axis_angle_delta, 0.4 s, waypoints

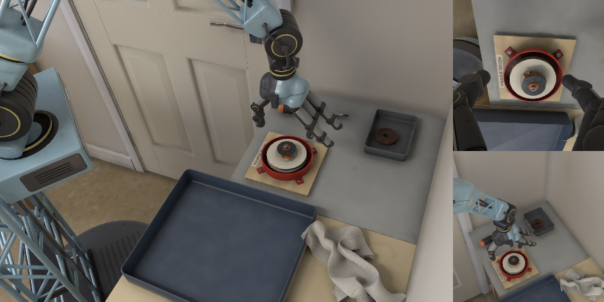R 653 -189 105, 0 0 -100, 63 -77 0, 113, tips 0 -73 176, 30 125 157, 0 64 178, -30 121 160. Base. Camera 276 -908 936, 19 65 -74, 90 -42 -14

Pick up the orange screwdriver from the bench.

position: 1.9 3.1 0.1; rotation: 0.00 -0.01 -1.00 18.8; gripper: 8.4; thumb: 0.0 1.3 -0.1; index: 0.0 0.0 0.0; middle: 0.0 -1.8 0.0; ring: 0.0 0.4 -0.4
base: 0.0 0.0 0.0
